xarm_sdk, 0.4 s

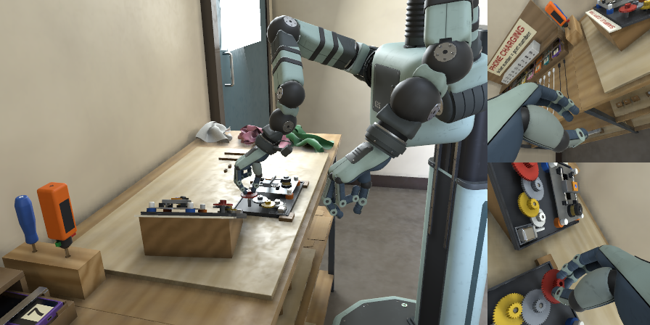R 487 -11 69, 1 3 -100, 100 -8 1, 7, tips 13 29 104, 20 49 105, 6 46 105, -8 35 49. L 367 401 201, -1 -1 -100, -100 0 1, 20, tips 12 -23 104, 20 -56 106, 5 -55 105, -8 -34 55. Base. Camera 595 1012 527, -9 -93 -35, -99 12 -6
right.set_servo_cartesian([486.7, -11.4, 69.2, 179.7, -1.6, 85.6])
right.set_gripper_position(71)
right.move_thumb(13.1, 28.6, 103.9)
right.move_index(20.2, 49.5, 104.7)
right.move_middle(5.5, 46.3, 104.6)
right.move_ring(-8.5, 34.9, 49.1)
left.set_servo_cartesian([367.1, 400.8, 200.7, 179.3, -0.8, -89.9])
left.set_gripper_position(209)
left.move_thumb(12.4, -23.2, 104.5)
left.move_index(19.7, -55.8, 105.7)
left.move_middle(5.5, -55.5, 105.0)
left.move_ring(-8.3, -34.3, 54.9)
base.move(0.0, 0.0, 0.0)

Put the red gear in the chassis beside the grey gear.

right.set_servo_cartesian([486.7, -11.7, 63.2, 179.6, -1.6, 85.7])
right.set_gripper_position(0)
right.move_thumb(13.8, 34.0, 102.7)
right.move_index(18.8, 45.8, 103.5)
right.move_middle(5.4, 44.4, 103.8)
right.move_ring(-8.5, 35.4, 48.7)
left.set_gripper_position(214)
left.move_thumb(12.4, -22.5, 104.5)
left.move_index(19.7, -55.7, 105.7)
left.move_middle(5.4, -55.5, 105.0)
left.move_ring(-8.3, -34.3, 55.0)
base.move(0.0, -0.1, 0.0)
